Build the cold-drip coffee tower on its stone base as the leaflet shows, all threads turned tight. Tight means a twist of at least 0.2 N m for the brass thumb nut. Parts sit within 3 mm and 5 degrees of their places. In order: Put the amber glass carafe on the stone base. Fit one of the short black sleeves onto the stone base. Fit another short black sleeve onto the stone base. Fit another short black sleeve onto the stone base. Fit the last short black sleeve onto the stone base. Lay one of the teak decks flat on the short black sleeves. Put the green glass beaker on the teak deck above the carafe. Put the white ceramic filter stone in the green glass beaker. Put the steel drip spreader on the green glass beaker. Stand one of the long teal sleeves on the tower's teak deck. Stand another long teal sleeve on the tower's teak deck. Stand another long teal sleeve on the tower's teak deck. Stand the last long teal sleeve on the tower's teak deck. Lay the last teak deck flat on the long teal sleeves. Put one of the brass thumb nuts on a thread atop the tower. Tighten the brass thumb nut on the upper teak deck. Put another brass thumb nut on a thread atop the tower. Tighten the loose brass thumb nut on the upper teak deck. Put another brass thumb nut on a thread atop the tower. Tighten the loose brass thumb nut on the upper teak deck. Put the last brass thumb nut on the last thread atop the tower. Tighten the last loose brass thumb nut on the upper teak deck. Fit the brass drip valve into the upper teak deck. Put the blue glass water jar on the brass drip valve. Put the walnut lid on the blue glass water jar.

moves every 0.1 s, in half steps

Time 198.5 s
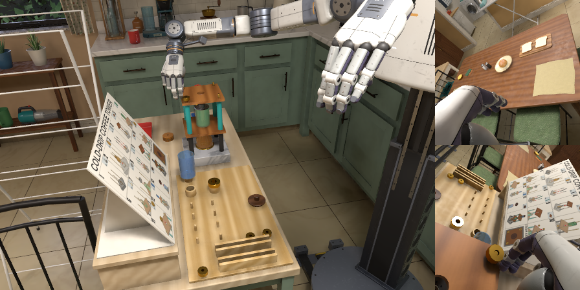C532 R461619538500600500491500400037t515519624i523567624m506574625r490540566l479539560e540566561 L550552372500600500577500564096t515512623i521394624m504394625r487393622l472396602e632528337

R530502455i501508502
R534500483
R519498505i501503500
R492498518
R475502526i500498500
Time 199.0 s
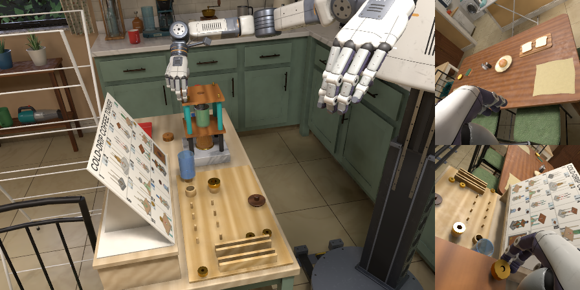C532 R466619534500600500491500400043t515519624i525580626m506574625r490540566l479539560e544566564 L550552371500600500577500564096t515512623i521394624m504394625r487393622l472396602e632528337

R477502532i499494500
R489502541i498491499
R499500542i498489499
R500500532i499487499
R496500493i501488499e490492494
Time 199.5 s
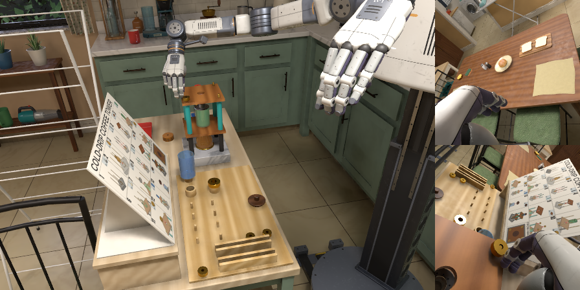C532 R462619542500600500491500400039t515519624i523572625m506574625r490540566l479539560e541565562 L549552371500600500577500564096t515512623i521394624m504394625r487393622l472396602e632528337

R489498453i501499500
R502500439i501503500
R524502449i500506501
R539502468
R539498484
